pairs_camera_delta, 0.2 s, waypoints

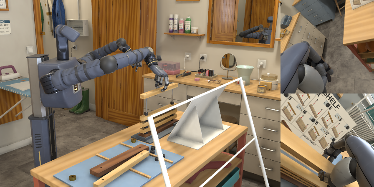R 115 -27 1736, -9 98 15, 78 16 -61, 22, tips 15 28 124, 24 65 125, 6 65 125, -10 43 56, -22 42 51. L -30 -171 2209, 3 97 25, -99 -2 17, 0, tips 21 -44 80, 17 -47 124, 6 -44 74, -10 -40 66, -22 -39 60. Base. Camera 687, 0 -97 -26

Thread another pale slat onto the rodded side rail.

R: position x=+1 y=+1 z=-1 rotation rx=+0.0 ry=+0.0 rz=-0.1 grip=-15 thumb thumb_x=+3 thumb_y=+27 thumb_z=-10 index index_x=-2 index_y=-14 index_z=-5 middle middle_x=-1 middle_y=-12 middle_z=-5 ring ring_x=+0 ring_y=-1 ring_z=+0 little little_x=+0 little_y=+0 little_z=+0 | L: position x=+0 y=+0 z=+0 thumb thumb_x=+0 thumb_y=+0 thumb_z=+0 index index_x=-1 index_y=-1 index_z=+0 middle middle_x=+0 middle_y=+1 middle_z=+1 ring ring_x=+0 ring_y=+0 ring_z=+0 little little_x=+0 little_y=+0 little_z=+0 | base forward=+0 left=+0 turn_left=+0.0
